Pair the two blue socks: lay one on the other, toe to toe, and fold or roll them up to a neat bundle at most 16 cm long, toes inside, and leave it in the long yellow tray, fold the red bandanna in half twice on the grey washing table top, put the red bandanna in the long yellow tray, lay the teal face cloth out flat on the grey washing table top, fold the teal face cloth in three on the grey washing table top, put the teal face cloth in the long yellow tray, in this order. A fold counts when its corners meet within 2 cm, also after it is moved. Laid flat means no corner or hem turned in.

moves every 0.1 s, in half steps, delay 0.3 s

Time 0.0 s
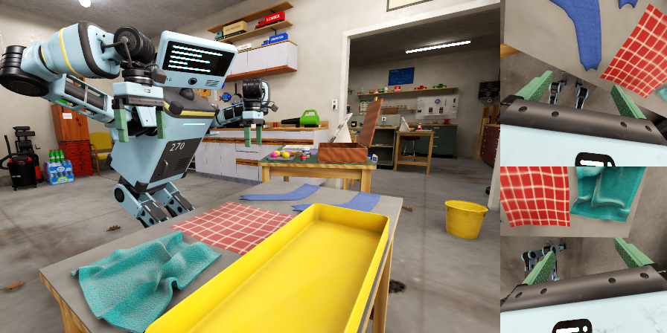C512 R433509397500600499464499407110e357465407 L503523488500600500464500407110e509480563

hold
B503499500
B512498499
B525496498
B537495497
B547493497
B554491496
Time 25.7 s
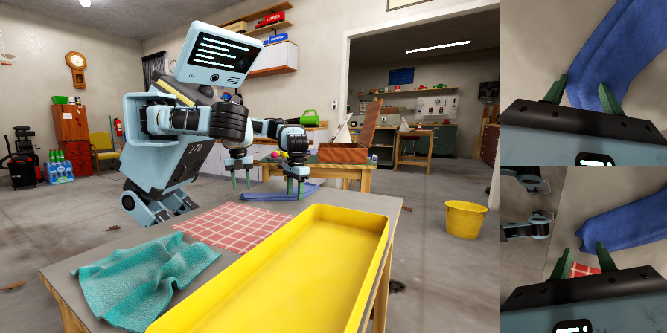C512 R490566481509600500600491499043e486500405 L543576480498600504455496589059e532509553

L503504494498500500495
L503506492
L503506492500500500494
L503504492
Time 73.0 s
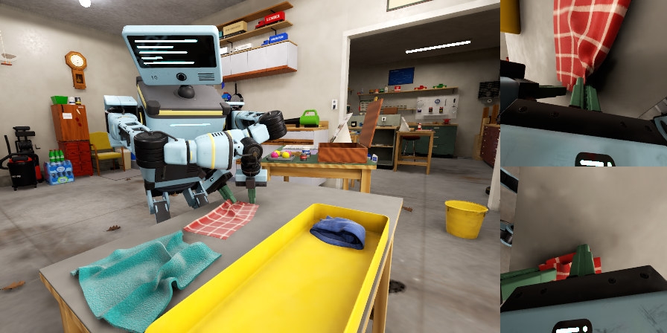C512 R500574464502596529600500491000e425519427 L483574459558577473430564533004e521503487

L493500507e489484492
L493498507e487482492
R500508500 L493498507e487482492
L493500507e487484492
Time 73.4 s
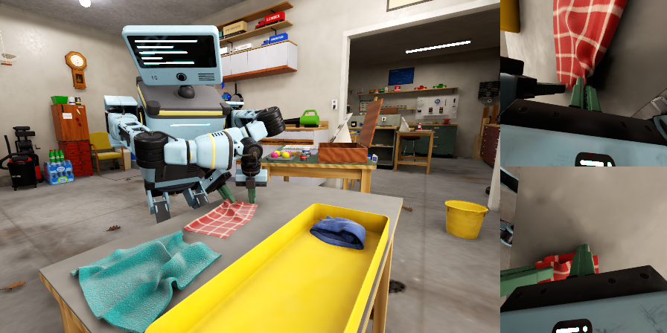C512 R500574464502596529600500491000e425519426 L482574460558577472431564533004e519500485

L493500505e491488495
L493500507502500500509
L493498505
R500510500
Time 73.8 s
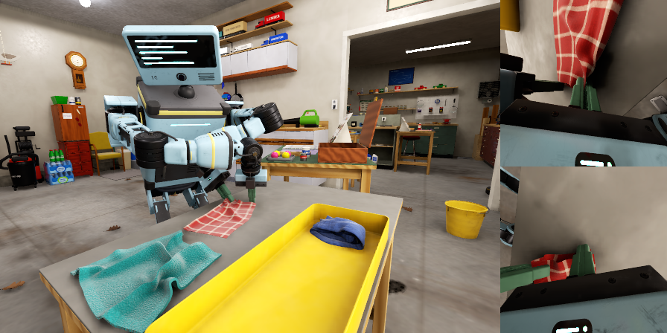C512 R500574464502596529600501491000e425519426 L480574461558577472431564533004e517496484

L498500500500500502509
hold
hold
hold
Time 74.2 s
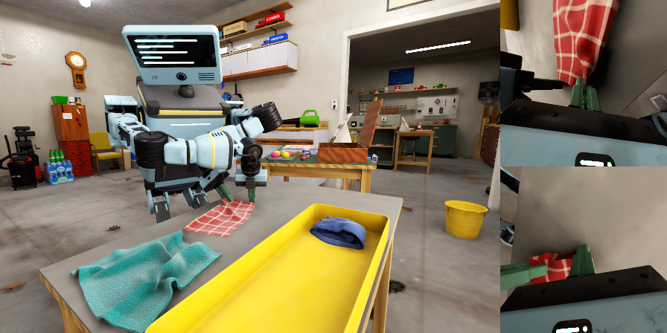C512 R500574464502596529600501491000e425519427 L479574462558577473431564533004e516496483

hold
L496500499
L492500501
L490500501
L490500501
L492500503
L492500503
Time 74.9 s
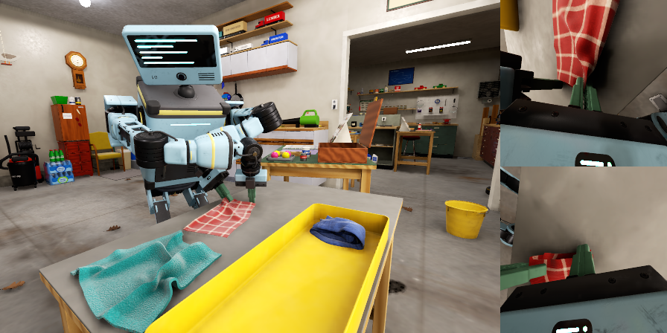C512 R500574464502596529600501491000e425519427 L479574462558577473431564533005e515496483

L494500501
L496502499
hold
L500500500
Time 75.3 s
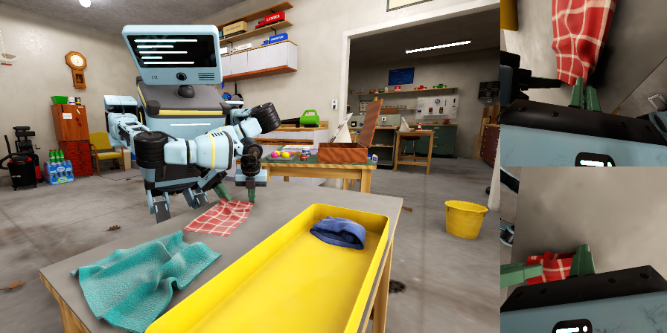C512 R500574464502596529600501491000e425519427 L477574463558577473431564533004e514496482

hold
R502504500
R502496500
R500486500
R496474499500500498500
